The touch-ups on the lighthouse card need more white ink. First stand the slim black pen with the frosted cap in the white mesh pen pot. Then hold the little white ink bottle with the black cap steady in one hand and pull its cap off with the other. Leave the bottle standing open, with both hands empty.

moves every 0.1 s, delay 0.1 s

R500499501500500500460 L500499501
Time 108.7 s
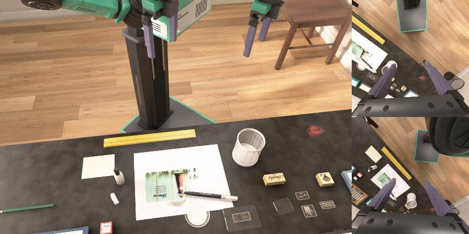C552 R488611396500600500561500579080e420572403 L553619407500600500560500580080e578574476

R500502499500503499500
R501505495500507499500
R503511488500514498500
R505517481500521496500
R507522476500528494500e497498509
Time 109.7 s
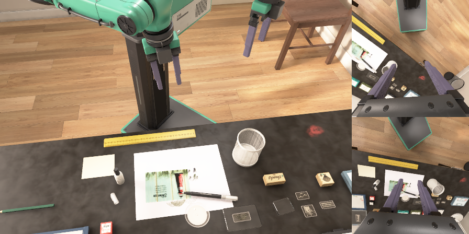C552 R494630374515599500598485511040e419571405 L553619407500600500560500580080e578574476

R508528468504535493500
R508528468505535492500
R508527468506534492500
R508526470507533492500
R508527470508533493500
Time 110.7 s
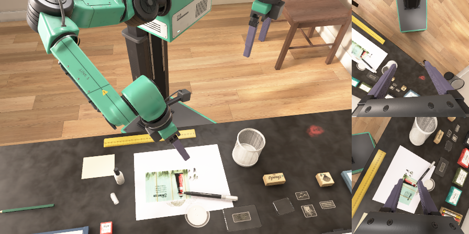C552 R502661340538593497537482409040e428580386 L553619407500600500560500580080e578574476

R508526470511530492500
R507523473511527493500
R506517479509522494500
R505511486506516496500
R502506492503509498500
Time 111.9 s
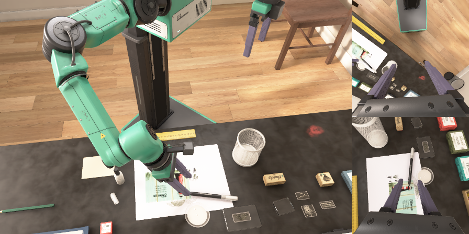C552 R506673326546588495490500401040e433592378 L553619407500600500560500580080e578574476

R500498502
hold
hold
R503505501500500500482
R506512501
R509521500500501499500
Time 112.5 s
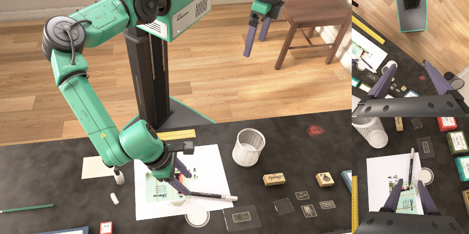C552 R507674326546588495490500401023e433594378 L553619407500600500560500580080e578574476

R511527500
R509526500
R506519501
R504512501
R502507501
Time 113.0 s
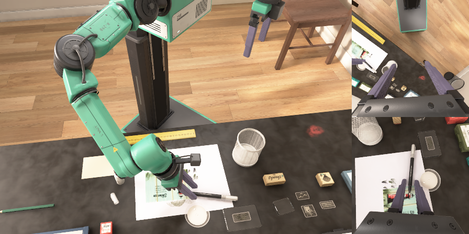C552 R511686325547588495489500401022e437603375 L553619407500600500560500580080e578574476

hold
hold
R499499501500500500490
hold
hold
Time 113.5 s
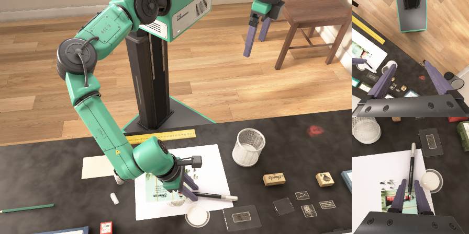C552 R511688325547588495489500401020e437604375 L553619407500600500560500580080e578574476

hold
R500499501500500500496
hold
hold
hold
R500494502501501500500
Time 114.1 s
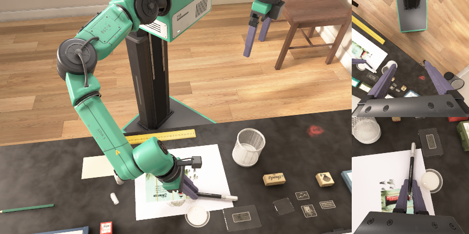C552 R511688325547588495489500401010e437604375 L553619407500600500560500580080e578574476

R500488502502503500500
R501479502503505500500
R503472504506508499500
R507466507510514499500
R512464511514519498500
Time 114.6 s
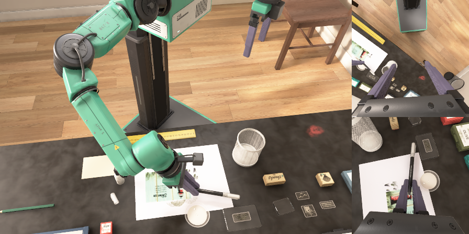C552 R512680326547588496481506402010e436601376 L553619407500600500560500580080e578574476

R516465513517523498500
R519467516520525498500
R521467517521527499500
R522466518522528500500
R522465518523528500500
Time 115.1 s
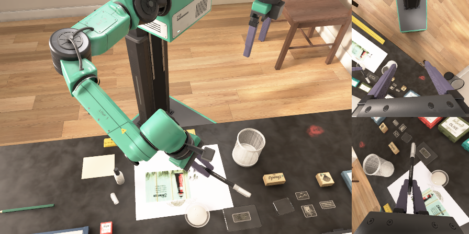C552 R522660333549587505440538429010e437599375 L553619407500600500560500580080e578574476

R522465518523528500500
R521467517522527501500
R520468516521526502500
R521470517522526503500
R523473519523527503500
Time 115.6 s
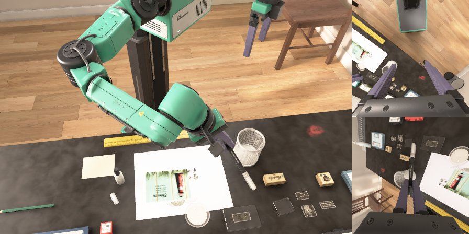C552 R532645341552585513418553479010e442604373 L553619407500600500560500580080e578574476

R526479521524528504500
R527485522523527505500
R528491522522525505500
R527494522522524505500
R528495523523525506500
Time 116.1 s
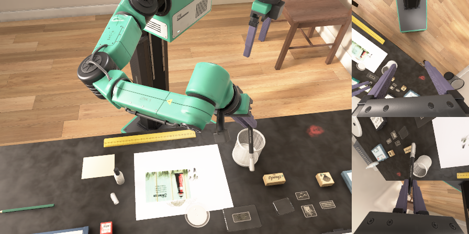C552 R548635352554581523421539547010e456611368 L553619407500600500560500580080e578574476

R528494523523525507500
R526494521521523506500
R523495518518520506500
R516497514514515505500
R510497510509509503500
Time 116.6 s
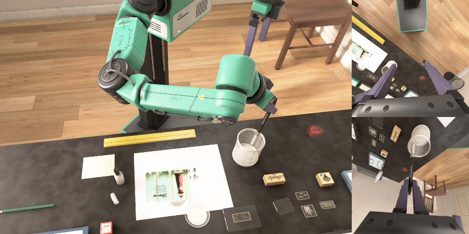C552 R561633363555578531445506583010e466614367 L553619407500600500560500580080e578574476

R505498505504504501500
R501499502501502500500
R500499502
hold
R500500501
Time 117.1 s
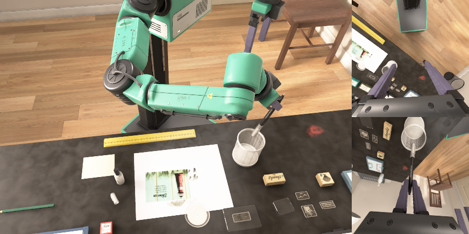C552 R563632364556577532451500587010e467614367 L553619407500600500560500580080e578574476

R498507500
R497517500
R495529499
R493537497
R493538497500499499500
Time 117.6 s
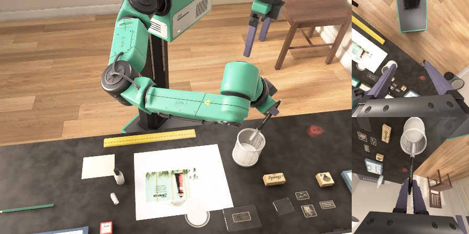C552 R562642363556577532451500587010e463617368 L553619407500600500560500580080e578574476

R494534498
R496527499
R497520499
R498514500
R498509501500500500524
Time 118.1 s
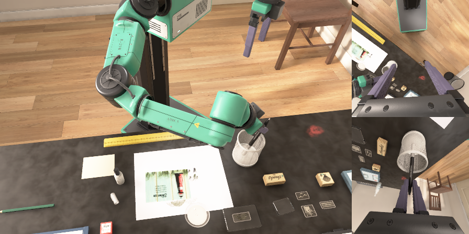C552 R559657362556576532450500587010e460621370 L553619407500600500560500580080e578574476

R499504501
hold
hold
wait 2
R499497501 L499498502
R499492501e501494500 L499493502e500494500
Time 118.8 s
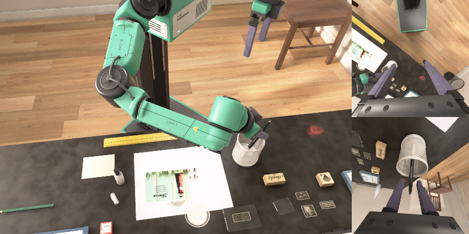C552 R559659362556576532450500587034e459621370 L553619407500600500560500580080e578574476

R500484501e502486500 L500485502e500486500
R500478502e502480500 L500478502e500480499
R499474502e502478500 L500473502e499477499
R499472502e502477499 L500472501e499477499
R500475501e502478499 L500476501e499478499
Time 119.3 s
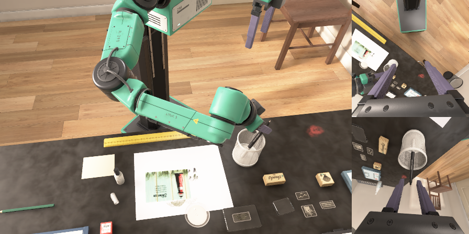C552 R559649362556576532450500586034e459610370 L553609407500600500560500580080e578564476

R500479501e502480500 L500480501e500480499
R500479501e502480500 L500479502e500480499
R500479501e501480500 L499479502e500480500
R499479501e501480500 L499479502e500480500
R499479502e501480500 L500479502e500480499
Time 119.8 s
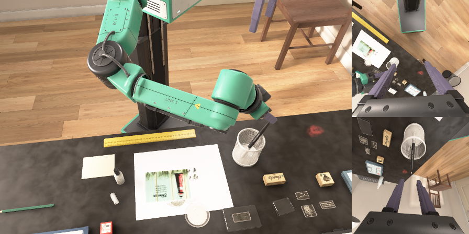C552 R559637361556576532450500587034e459599370 L553597407500600500560500580080e578552476

R500479502e502480500 L500479501e500480499
R500482502e502481500 L500483501e501481499
R500488501e501485501 L500489502e501486500
Re501493500
hold
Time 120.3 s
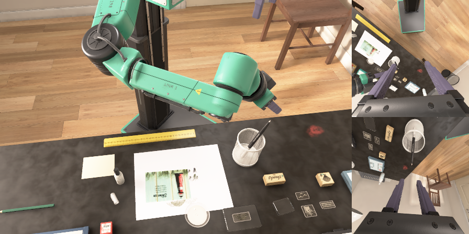C552 R559629362556576532450500587034e459591370 L553589407500600500560500580080e578544476

hold
hold
hold
R493502500497500500516
R486507497494499500500
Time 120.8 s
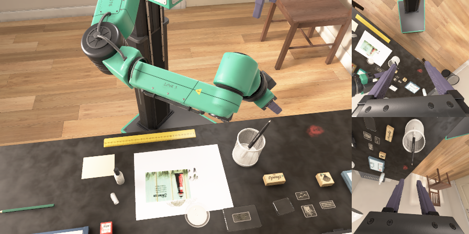C552 R559629361556576532450500587034e458590370 L553589407500600500560500580080e578544476

R475513492489497500500
R465519488484496499500
R457523485481495499500
R454525484480494500500
R455525485480494501500
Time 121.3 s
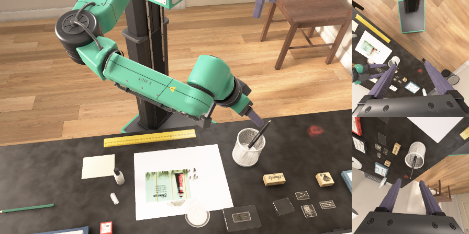C552 R542639355555582515445523580050e441579374 L553589407500600500560500580080e578544476

R457525485481494502500
R457525484481494503500
R454525483480494504500
R452524483479494505500
R452524485479494505500
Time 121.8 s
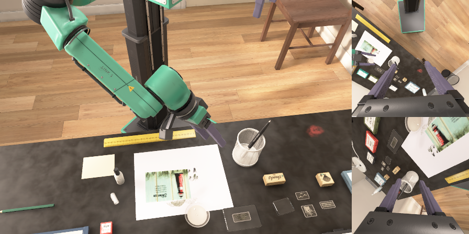C552 R518653346551586490435546560050e433560378 L553589407500600500560500580080e578544476

R457520490479493506500
R461516495479494508500
R464514499480494508500
R467513502481493509500e528481488
R468511503480493510500e525491488
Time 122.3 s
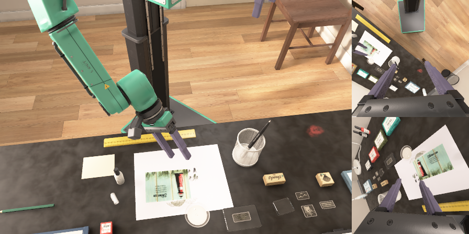C552 R497663341544583464423555532050e439550377 L553589407500600500560500580080e578544476

R464512503479494512500
R458513503476494514500
R453514504474494518500
R450515505473494521500
R449514505474495523500
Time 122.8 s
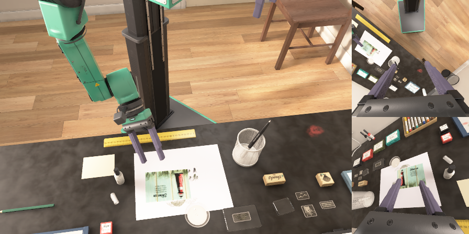C552 R476671343529571436408539501050e441560374 L553589407500600500560500580080e578544476

R451513506476496523500
R458511506479497521500
R471508505485498515500
R483504503491499510500
R492501502
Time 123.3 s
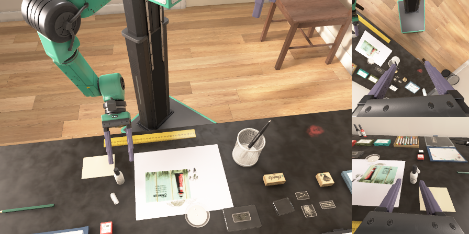C552 R455677345513552416401504487050e431577380 L553589407500600500560500580080e578544476

hold
hold
hold
R501502496
R502505490
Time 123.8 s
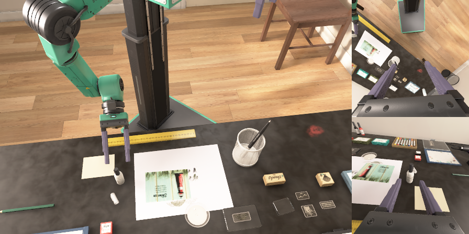C552 R453678345511550414401500487050e430579381 L553589407500600500560500580080e578544476

R503509484
R504511480
R503511480
R502509484
R501506489
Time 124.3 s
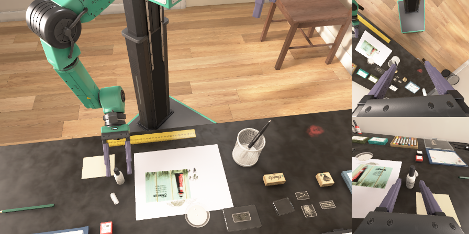C552 R455683335511550414401500487050e429584383 L553589407500600500560500580080e578544476

R501503493
hold
hold
R500499501
R500499501500500499476
hold
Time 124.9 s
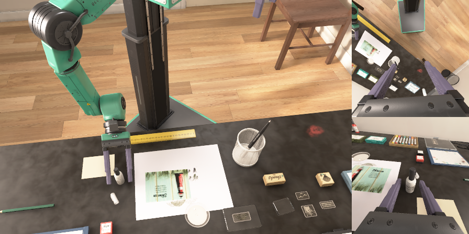C552 R455685332511550414401500487050e429585383 L553589407500600500560500580080e578544476

hold
hold
R500499501500500500491
hold
hold
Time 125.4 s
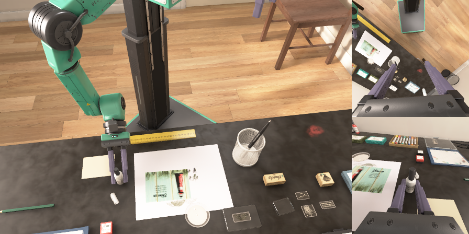C552 R455685332512550414401501487023e429585383 L553589407500600500560500580080e578544476

hold
R500499501500500500492
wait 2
R500496501 L495504498498504501460
R500491502 L490511494496509503460
R499485502 L484519489492515504460
R500480502 L478526485489520505464
R505476503500498501500 L472533481486525506500
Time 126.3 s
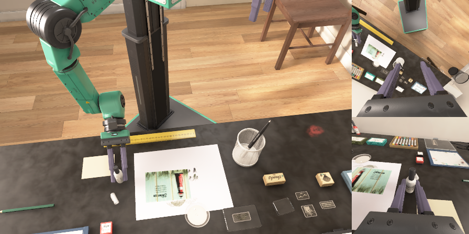C552 R455681332512551415401501487023e431579380 L548595403495600493572509569036e580550476

R510476506500495501500 L468537478483528506500
R518480511501490500500 L467539476481529505500
R527485516501485500500 L466538476480529504500
R537492522501480501500 L467536477480528502500e501530496
R544496527501476500500e501500499 L468535478479526501500e499527496
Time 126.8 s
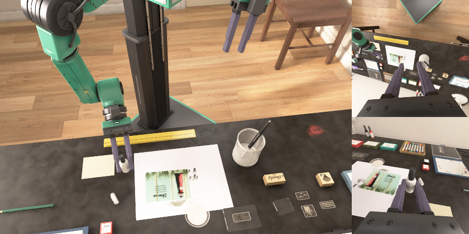C552 R465671338526552419405500470023e436569376 L531615390477592470594529519036e583566473

R545497528501475500500e502498497 L468535478477525500500
R544496527501475500500 L468536477476525498500
R543496527500475499500 L468537476474524496500
R542497526499476498500 L468536476474523496500
R537497524498479498500 L470533479475521495500
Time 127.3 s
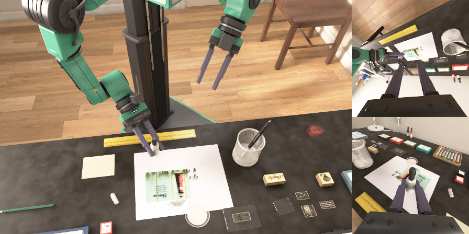C552 R488669352558553438427500432023e436570375 L515635377461576448591522464036e578583470

R530497520498482498500 L474528483478517495500
R522497515499487499500 L481521489483512496500
R514498510499492499500 L488514493488507497500
R507498506 L494507497494503499500
R502499502500498500500 L498501500498501500500
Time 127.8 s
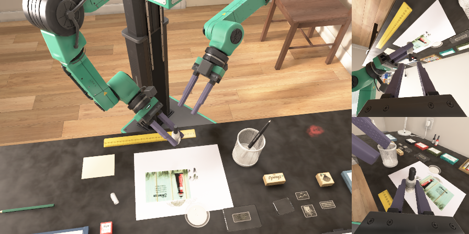C552 R500669359572550452445499416023e436571376 L504646370452563438580501440036e573594468

hold
L501499501
L500500500
L498503497
L494508493
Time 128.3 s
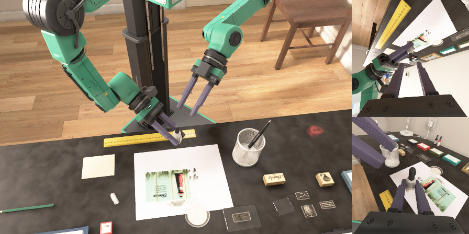C552 R501669360573550454447500415023e436571376 L504647369452562438579500439036e572595468

L490512489
L489515486
L490514486
L491511489
R500499502 L493508493
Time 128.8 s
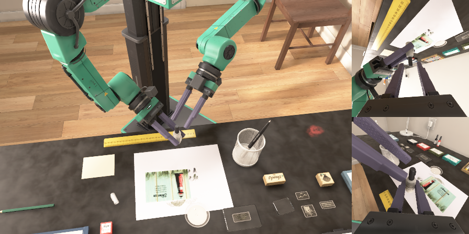C552 R500669360573550454447500416023e436571376 L499654362452562438579500439036e563597461

L496505496
L498502498
hold
hold
L500498502499499500480
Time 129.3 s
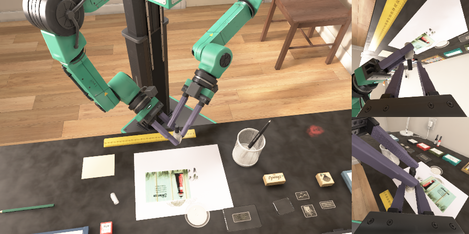C552 R501669360573550454447500415023e436571376 L497657360452562438579500439036e560598460

hold
L500499502500500500500
hold
hold
L500499501
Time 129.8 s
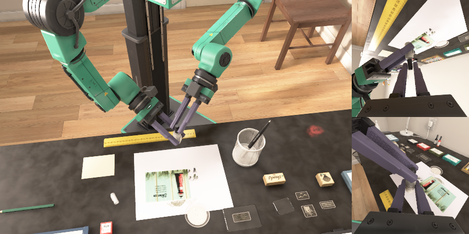C552 R501669360573550454447500415023e436571376 L497657360452561437580500439016e560598461

L500499501500500500493
hold
hold
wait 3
L500497501
L500494501
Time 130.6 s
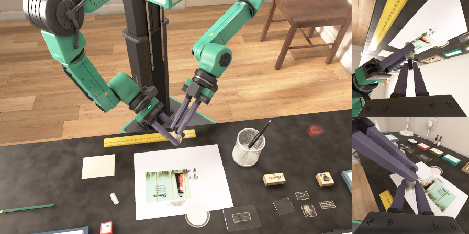C552 R501669360573550454446500416023e436571376 L497657360452562437579500439013e560598460

L500490501
L500485502
L499477502
L500477503
L499482502e505487497
